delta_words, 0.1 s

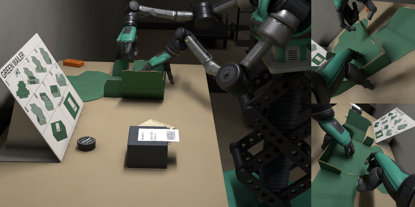R -85 586 1874, 13 99 -7, -30 -3 -95, 33, tips 15 14 110, 15 81 110, 6 43 75, -10 40 66, -21 39 59. L 19 648 1781, 1 100 0, 100 -1 -10, 96, tips 15 12 123, 21 -102 125, 4 -105 125, -12 -107 121, -27 -101 104. Base. Camera 1446, 1 39 92, 100 -2 0

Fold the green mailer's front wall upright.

R left 12 up 27 away 27 tipnear 5 cw 5 tipright 3 open 1i500500500m500500500r500500500l500500500 L down 14 near 2 tipright 2t499498501i500497499m501499501r500500500l499497498 B500500500
